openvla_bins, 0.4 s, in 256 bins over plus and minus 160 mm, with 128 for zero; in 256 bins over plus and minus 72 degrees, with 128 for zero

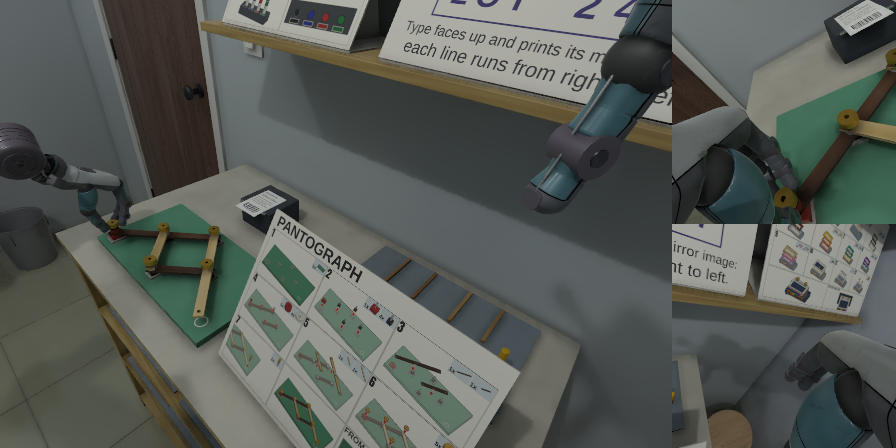R 187 -21 199, -6 82 57, 100 1 9, 119, tips 21 -14 152, 30 130 154, 6 130 155. L -552 -7 892, -7 82 57, -43 49 -76, 17, tips 22 -39 153, 34 -76 154, 9 -76 154. Base. Camera 609, 6 -81 -58

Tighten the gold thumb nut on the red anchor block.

128 128 128 128 128 128 255 128 128 128 128 128 128 128 128 128 127 127 128 126 162 152 4 129 125 128 128 129 128 128 129 127 128 128 128
